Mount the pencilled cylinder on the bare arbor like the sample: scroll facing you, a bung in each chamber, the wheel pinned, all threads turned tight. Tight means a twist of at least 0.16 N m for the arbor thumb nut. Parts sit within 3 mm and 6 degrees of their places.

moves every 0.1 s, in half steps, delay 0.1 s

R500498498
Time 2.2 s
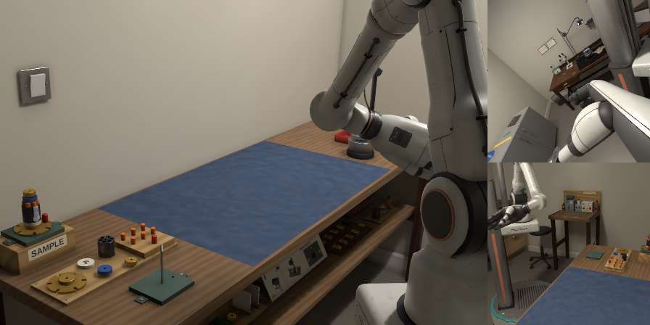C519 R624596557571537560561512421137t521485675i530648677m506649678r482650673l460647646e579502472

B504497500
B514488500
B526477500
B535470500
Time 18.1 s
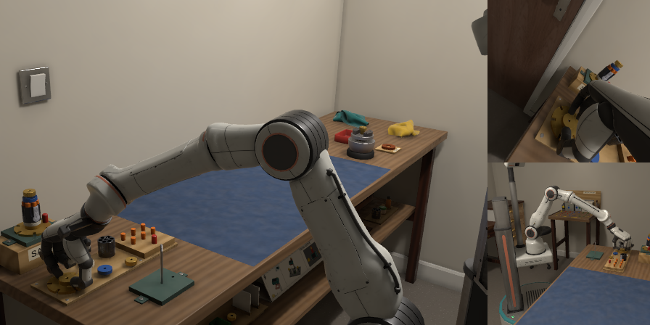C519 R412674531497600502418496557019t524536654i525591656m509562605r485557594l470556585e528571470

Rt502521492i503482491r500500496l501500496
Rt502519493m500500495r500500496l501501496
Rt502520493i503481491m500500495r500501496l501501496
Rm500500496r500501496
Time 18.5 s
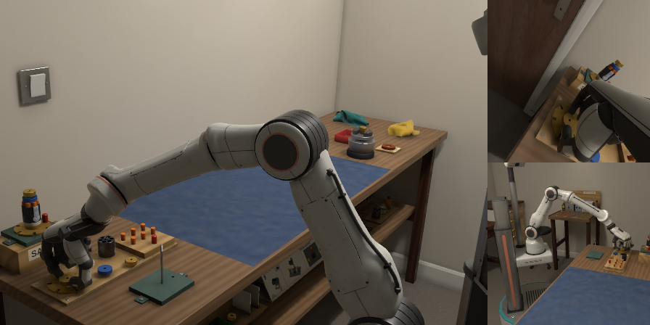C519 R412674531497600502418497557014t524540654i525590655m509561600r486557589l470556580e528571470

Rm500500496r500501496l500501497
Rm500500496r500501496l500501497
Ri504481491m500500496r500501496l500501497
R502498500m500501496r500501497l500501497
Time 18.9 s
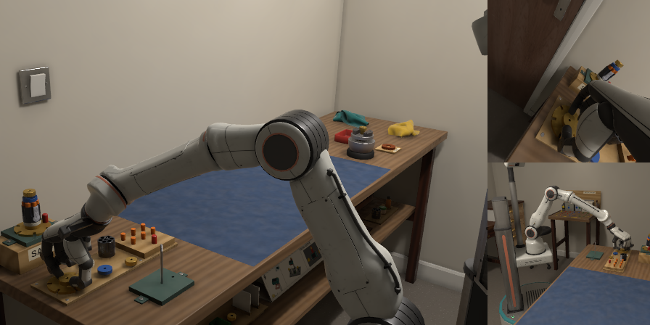C519 R412674531497600502418497557014t524540654i525590656m509561594r486558584l469558576e528571470

R502494500
R502488500m500502498r499502498l500501498
R502480500
R502472500
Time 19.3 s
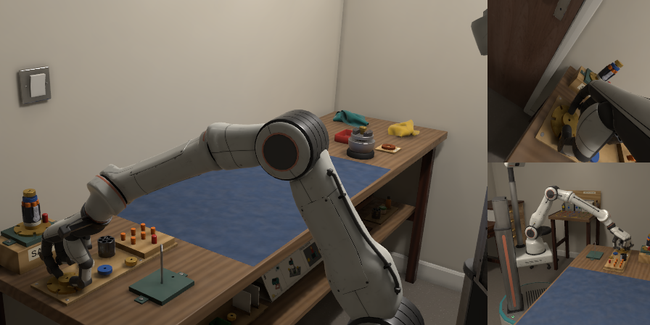C519 R412674531498600502418497557015t524541654i526591656m509563590r486559581l469559573e529571470

R502472500
R500474500
R500476500
hold
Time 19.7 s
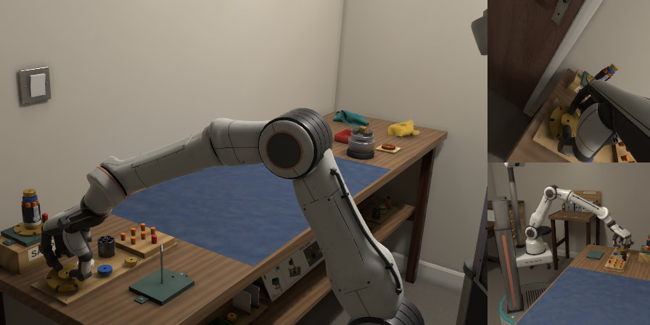C519 R412669531497600502418497557015t524541655i526590656m509564589r485560580l469559572e530570470

R504490499
hold
hold
hold
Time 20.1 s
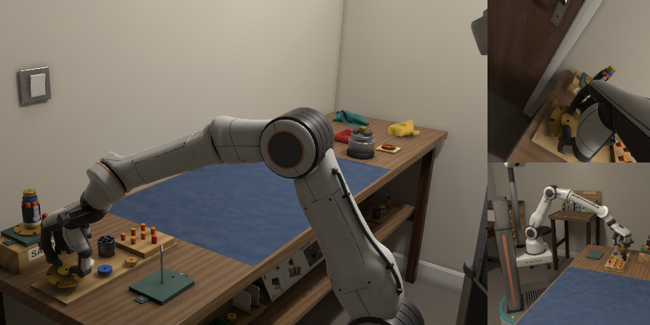C519 R412667531497600502418497557015t524541655i526590656m509564589r485560580l469559572e530569469

R516486500500492500500t503520491r500501499
R535474500500482500500
R554462502498474499500
R564458503495470497500
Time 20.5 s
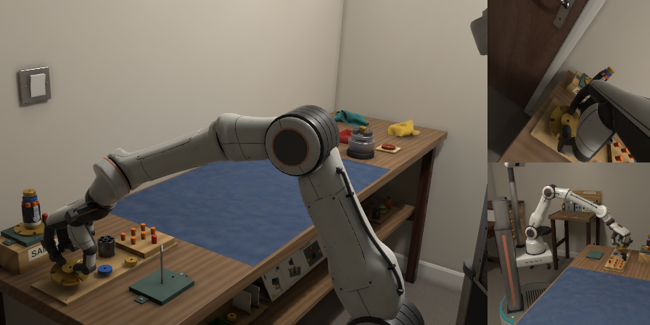C519 R416665531498600503415497552015t524541655i526590656m509564589r486561579l469560572e534568469

R569454504495466497500
R575452503495462495500
R579448502495460495500
R583444503493458496500
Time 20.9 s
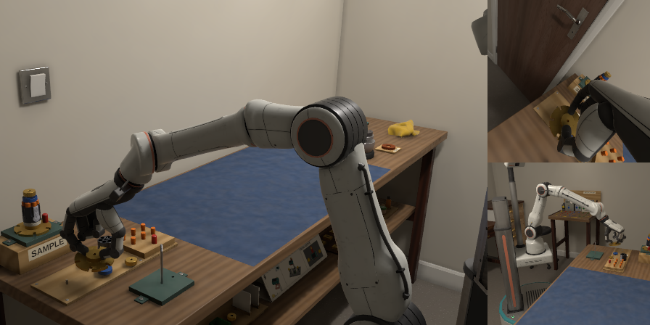C519 R430656532500600501404500530015t524541655i526590656m509564589r486561579l469560572e544564468

R585446503494460493500
R583454503494464493500
R579466502495472495500
R575484503497484495500
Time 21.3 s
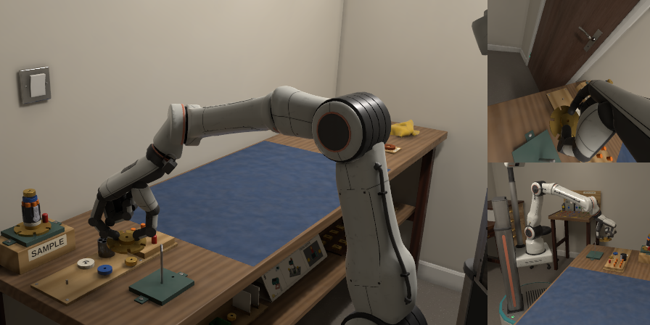C519 R448646532503600499400503501015t524541655i526590656m509564589r486561579l469560572e552561467

R568500502497492497500
R558508501
R545508500
R522504499
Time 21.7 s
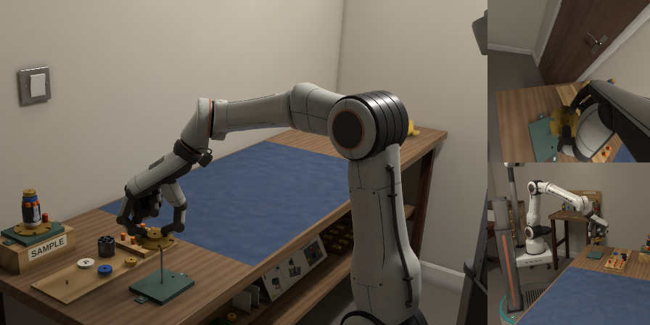C519 R462645533504600499400504492015t524541655i526590656m509564589r486561579l469560572e557560464

hold
R500496498
R501496498500500498500
hold
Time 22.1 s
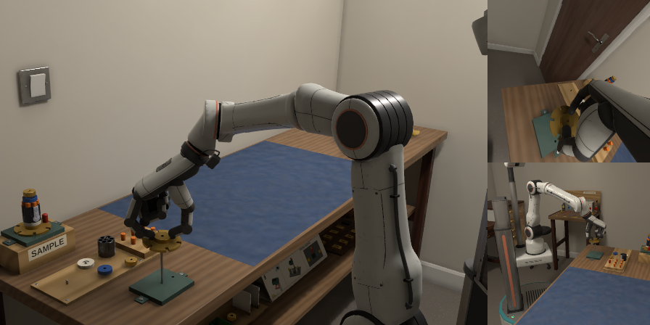C519 R465646533505600498400504492015t524541655i526590656m509564589r486561579l469560572e558560463

Rt503520490i502482491
hold
hold
R499498502492498492500
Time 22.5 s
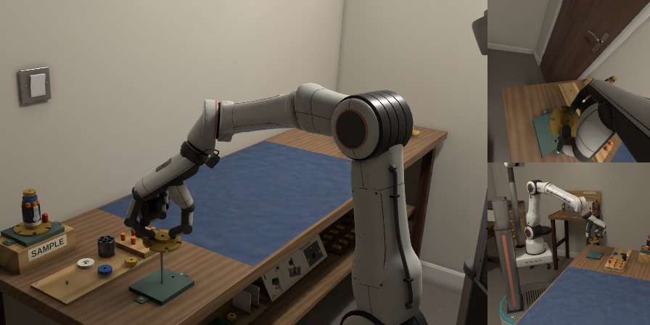C519 R465646533505600498400505493015t525540655i525590656m509564589r486561579l469560572e558560463

R495498505487498487500
R495500503489498490500
hold
hold
